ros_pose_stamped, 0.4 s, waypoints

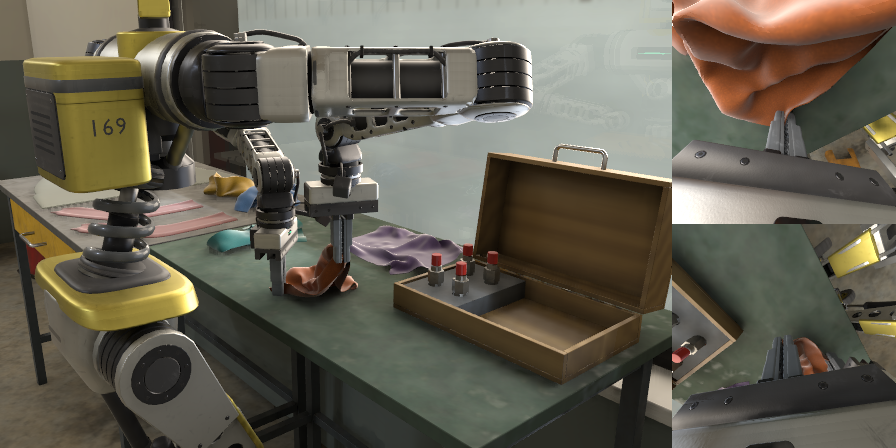R 275 -122 867, 0 0 -100, -91 41 0, 2. L 241 19 773, 2 2 -100, -77 -64 -2, 3. Base. Camera -343 -896 1207, 59 76 -28, 78 -62 -1
right_pose: {position: {x: 0.2749, y: -0.1219, z: 0.8667}, orientation: {x: -0.542, y: 0.840, z: 0.001, w: 0.002}}
right_gripper: {position: 0.0024}
left_pose: {position: {x: 0.2415, y: 0.0187, z: 0.7734}, orientation: {x: -0.906, y: 0.424, z: -0.004, w: 0.011}}
left_gripper: {position: 0.0028}
base: {forward: 0.0000, left: 0.0000, turn_left: 0.000}

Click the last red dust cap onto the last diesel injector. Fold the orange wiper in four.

right_pose: {position: {x: 0.2751, y: -0.1219, z: 0.8666}, orientation: {x: -0.543, y: 0.840, z: 0.001, w: 0.001}}
right_gripper: {position: 0.0000}
left_pose: {position: {x: 0.2415, y: 0.0187, z: 0.7737}, orientation: {x: -0.906, y: 0.423, z: -0.004, w: 0.012}}
left_gripper: {position: 0.0068}
base: {forward: -0.0001, left: 0.0000, turn_left: 0.000}
